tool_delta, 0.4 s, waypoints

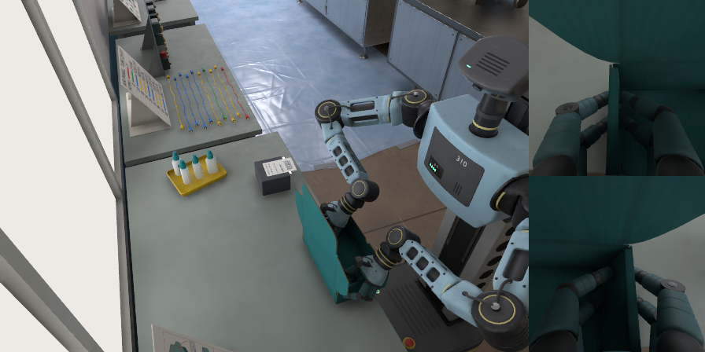R 107 1002 788, -66 74 -11, -31 -13 94, 17, tips 19 -12 128, 19 20 130, -19 18 130, -19 -23 130. L 181 1008 569, -63 73 -26, -31 7 95, 3, tips 19 8 127, 19 -11 128, -19 -9 128, -19 10 128. Base. Camera 1820, -4 68 73, 100 6 0

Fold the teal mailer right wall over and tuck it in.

R498501501506500504483t500504498i500478491m500481492r500524491 L499499502500502500497t500480488i500536471m500534473r500465472 B500500500
